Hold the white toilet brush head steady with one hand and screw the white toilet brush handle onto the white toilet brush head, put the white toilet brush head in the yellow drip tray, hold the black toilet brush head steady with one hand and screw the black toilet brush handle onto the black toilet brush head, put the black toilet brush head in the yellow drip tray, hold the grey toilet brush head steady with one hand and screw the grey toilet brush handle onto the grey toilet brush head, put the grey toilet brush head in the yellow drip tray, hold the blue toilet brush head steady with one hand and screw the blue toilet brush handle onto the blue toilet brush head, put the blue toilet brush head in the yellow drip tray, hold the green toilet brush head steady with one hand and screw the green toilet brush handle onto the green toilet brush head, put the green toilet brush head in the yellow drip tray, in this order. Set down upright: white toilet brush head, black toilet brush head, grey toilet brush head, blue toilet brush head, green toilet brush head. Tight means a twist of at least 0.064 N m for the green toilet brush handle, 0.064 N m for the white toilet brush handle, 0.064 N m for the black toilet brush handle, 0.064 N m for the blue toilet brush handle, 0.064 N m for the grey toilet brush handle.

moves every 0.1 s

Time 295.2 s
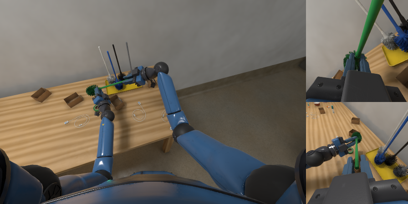C555 R456627379413547515500470595020e532632302 L405654388453500588549583526015e442653257 E500555

R500499500551473491500
R500499500550473492500
R500500499550473491500
R500500500551473491500
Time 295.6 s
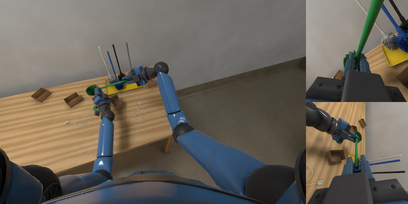C555 R456627379413547515465420549020e531632302 L405654388453500588549583526015e442653257 E500555

R500500500550473492500
R500500500550473492500
R500500499544476492500
R500499499525487495500
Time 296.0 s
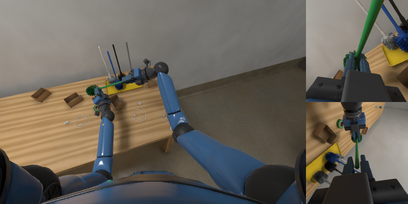C555 R456627379413547515451421463020e531632302 L405654388453500588549583526015e442653256 E500555

R500499500508496499500
hold
hold
R500499500499500500480
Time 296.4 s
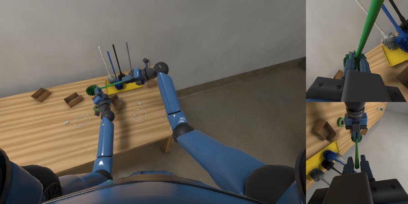C555 R456627379413547515451422460020e532632302 L405654388453500588549583526015e442653257 E500555

hold
hold
R501500499
hold
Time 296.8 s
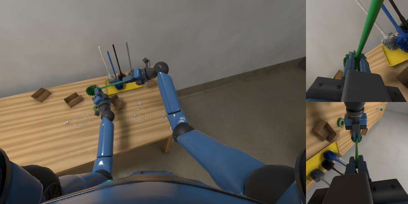C555 R456627379413547515451422460010e532632302 L405654388453500588549583526015e442653257 E500555

hold
hold
hold
R500500500494504501500
R500500500474514504500
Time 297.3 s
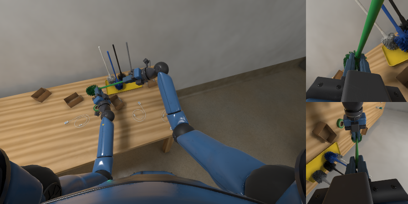C555 R456627379413547515451418471009e532632302 L405655388453500588549583526015e442653256 E500555

R500499500457523507500
R500499500451527508500
R500499499450528509500
R500499499450528509500
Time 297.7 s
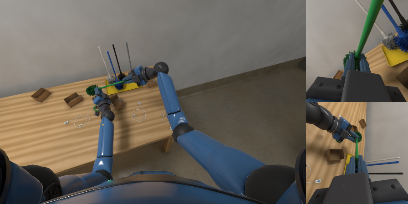C555 R456627379413547515467422554009e532632302 L405654388453500588549583526015e442653257 E500555

R499499500450527509500
R499499500450527509500
R500499500450527509500
R500499500450528509500
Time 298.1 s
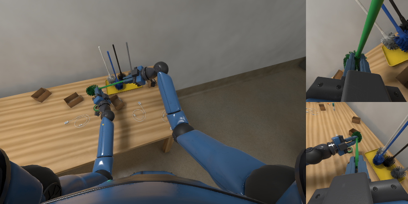C555 R456627379413548515508484598009e531632302 L405654388453500588549583526015e442653257 E500555

R500499500450528509500
R500499500450528509500
R500499500450528510500
R500499500450528510500
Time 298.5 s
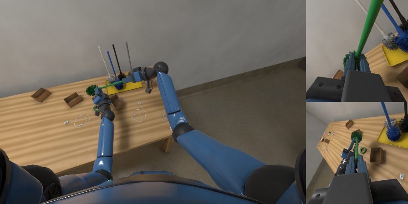C555 R456627379413548515540550577009e531632302 L405654388453501588549583526015e442653257 E500555

R500500500450528509500
R500500500450527509500
R500499500450527509500
R500499500450528509500
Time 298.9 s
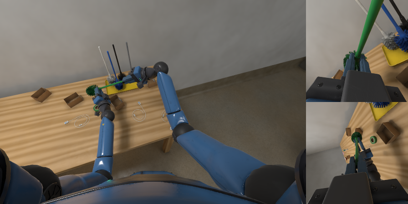C555 R455627379413548514546588488009e531632302 L405654388452500588549583526015e442653257 E500555

R500499500450528509500
R500500500450528509500
R500500500450528509500
R500500500450528509500
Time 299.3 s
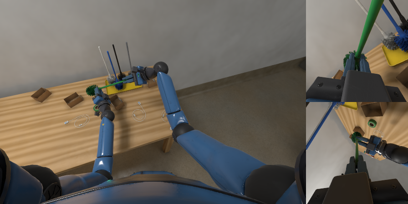C555 R455627379413548515514552416009e531632302 L405654388453500588549583526015e442653257 E500555

R500500500450528509500
R500499500450528509500
R500499500450528509500
R500499500450528509500
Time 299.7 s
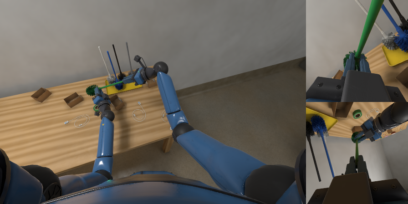C555 R455627379413548514472477407009e531632302 L405654388453500588549583526015e442653257 E500555

R500500500457524508500
R500500500476514505500
hold
hold
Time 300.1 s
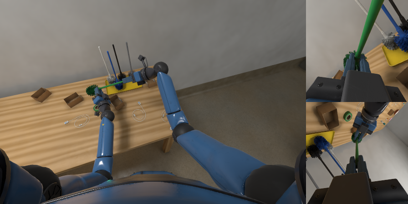C555 R455627379413547514459448425009e531632302 L405654388453500588549583526015e442653257 E500555

R500499500500500500515
R500499500500500500511
hold
hold
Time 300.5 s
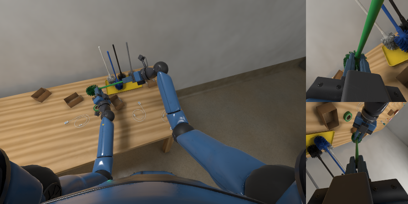C555 R455627379413548514459448425009e531632302 L405654388453500588549583526015e442653256 E500555

hold
hold
R500500499501500500500
R500500499516492498500
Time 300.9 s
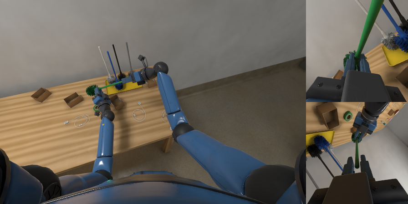C555 R455627379413547515460452422020e531632302 L405654388453500588549583526015e442653256 E500555

R500500500537480494500
R500500500547474492500
R500499500550473491500
R500499499551473491500
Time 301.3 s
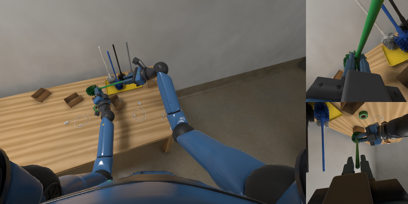C555 R455627379413547515489512401020e531632302 L405654388453500588549583526015e442653256 E500555

R500500499550473492500
R500500500550473492500
R500500500550473491500
R500499500551472491500
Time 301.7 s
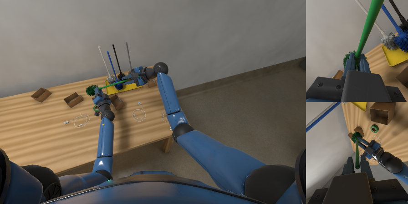C555 R455627379413547515535580452020e531632302 L405654388453500588549583526015e442653257 E500555

R500499500551472491500
R501500500550473491500
R500500499550473491500
R500499499550473491500
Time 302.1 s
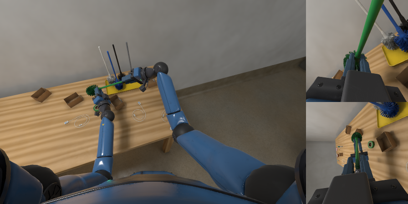C555 R455627379413547515550583527020e531632302 L405654388453500588549583526015e442653257 E500555

R500499499550473492500
R500500500550472492500
R500500500551472491500
R500499500551473491500
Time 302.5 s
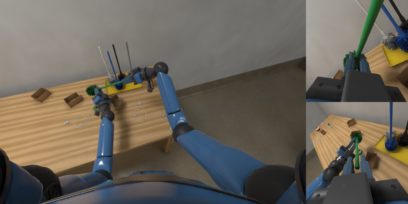C555 R455627379413547515526518595020e531632302 L405654388453500588549583526015e442653256 E500555

R500500499550473491500
R500500499550473491500
R500499500550473492500
R500500500550473492500
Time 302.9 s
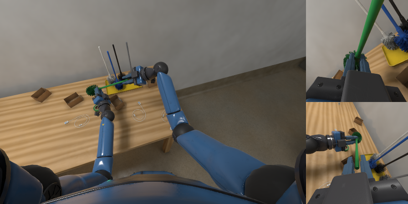C555 R455627379413547515483444581020e531632302 L405654388453500588549583526015e442653257 E500555

R501500500551473491500
R500500500551473491500
R500499500550473491500
R500499499550472492500
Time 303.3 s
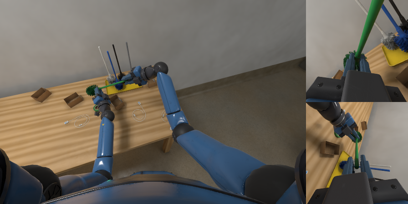C555 R455627379413547515455412518020e531632302 L405654388453500588549583526015e442653257 E500555

R500499499550473492500
R500500500535481494500
R500500500514492497500
hold
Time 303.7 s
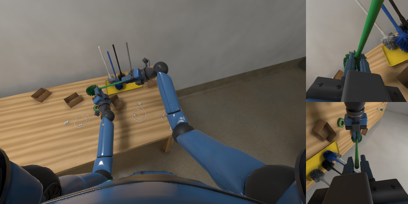C555 R455627379413547514451422460020e531632302 L405654388453500588549583526015e442653257 E500555

hold
R500500499500500500480
hold
hold
R500499500
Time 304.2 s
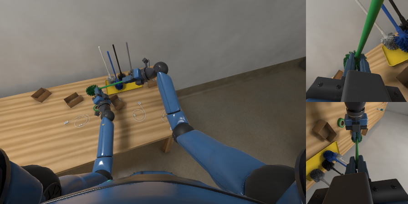C555 R455627379413547514451422460009e531632302 L405654388453500588549583526015e442653257 E500555

hold
hold
R500499500494504502500
R500499500474515505500
R500499500457524508500
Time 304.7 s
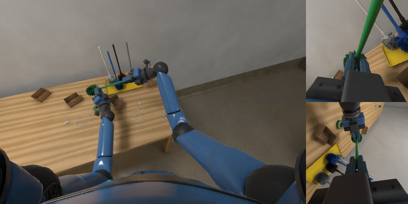C555 R455627379413547514451415480009e531632302 L405654388453500588549583526015e442653257 E500555

R500500500451527509500
R500500500450527509500
R500499500450527509500
R500499500450528509500
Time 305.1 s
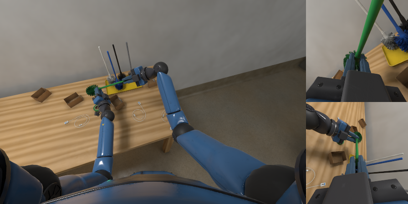C555 R455628379413547514471428563009e531632302 L405654388453500588549583526015e442653257 E500555

R500499500450528509500
R500499500450528509500
R500499500450527509500
R500499500450527509500
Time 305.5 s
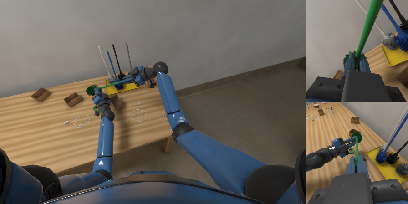C555 R455628379413548514513494599009e531632302 L405654388453500588549583526015e442653257 E500555

R500499500450528509500
R500499500450528509500
R500500500450528509500
R500500500450528509500
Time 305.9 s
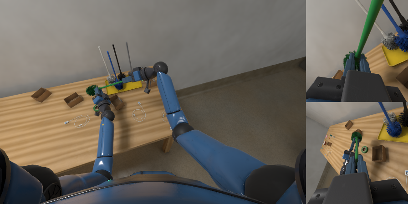C555 R455628379413548514546565561009e531632302 L405654388453500588549583526015e442653257 E500555

R500499500450528509500
R500499500450528509500
R500499500450528509500
R500500500450528509500
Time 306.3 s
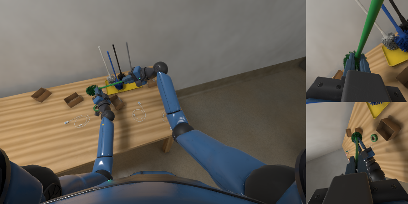C555 R455628379413548514544587477009e531632302 L405654388453500588549583526015e442653257 E500555

R500500500450528509500
R500499500450528509500
R500499500450528509500
R500499500450528509500
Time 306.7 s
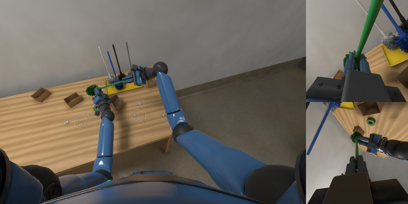C555 R455628379413548514509543410009e531632302 L405654388453500588549583526015e442653257 E500555

R500500500450528509500
R500500500451528509500
R500499500451528509500
R500499500456524508500
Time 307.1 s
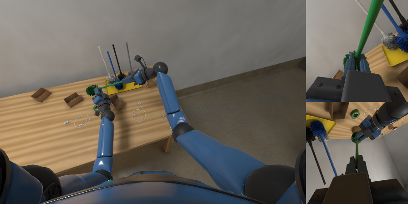C555 R455628379413547514472477407009e531632302 L405654388453500588549583526015e442653257 E500555

R500499500476514505500
hold
R500500500499501500500
hold
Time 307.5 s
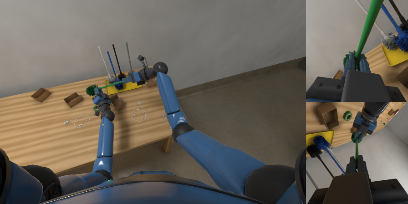C555 R455628379413547514459448425009e531632302 L405654388453500588549583526015e442653257 E500555

hold
R501499499501500500514
R501499499501500500511
hold
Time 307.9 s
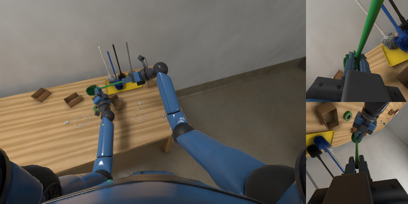C555 R455628379413547515459448425013e531632302 L405654388453500588549583526015e442653256 E500555

R500500500
R500500500506497499500
R500500500526486496500
R500500500543476493500
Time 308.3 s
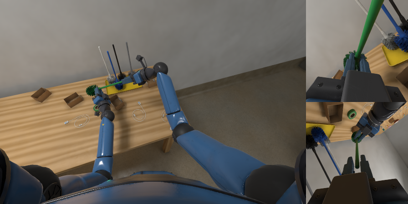C555 R455628379413547515466464413020e531632302 L405655388453500588549583526015e442653256 E500555

R500500500549473491500
R500499499550473491500
R500499499550473492500
R500500500550473492500
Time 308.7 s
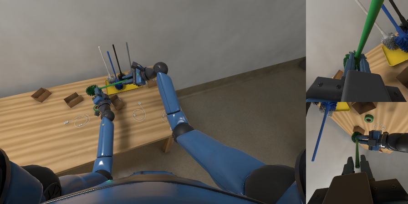C555 R455628379413547515511548413020e531632302 L405654388453500588549583526015e442653257 E500555

R500500500550473491500
R500499500551473491500
R500499499551472492500
R500500499550472491500
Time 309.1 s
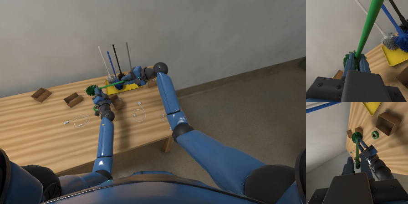C555 R455628379413547515544588483020e531632302 L405654388453500588549583526015e442653257 E500555

R500500500550473491500
R500499500550473492500
R500500500550473492500
R501500500550473491500
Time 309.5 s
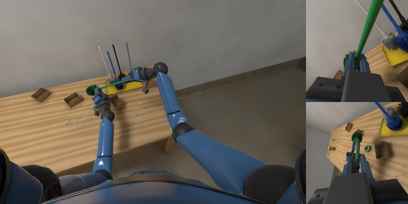C555 R455628379413547515544562565020e531632302 L405654388453500588549583526015e442653257 E500555

R500500499550473491500
R500499499550473491500
R500499500550473491500
R500499500550473492500
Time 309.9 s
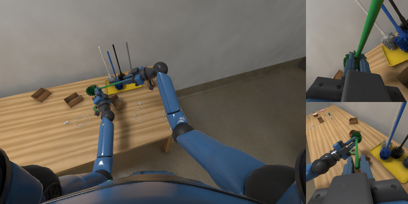C555 R455627379413547515511490599020e531632302 L405654388453500588549583526015e442653257 E500555

R500500500551473492500
R500500500551473491500
R500500499550473491500
R500499499550473491500
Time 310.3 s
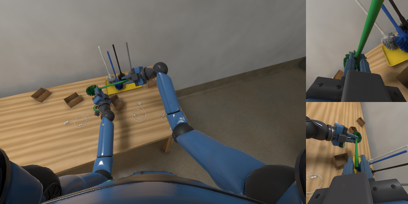C555 R455628379413547515470425559020e531632302 L405654388453500588549583526015e442653257 E500555

R500500500550473491500
R500500500550472492500
R500499500550472492500
R501499500544477492500
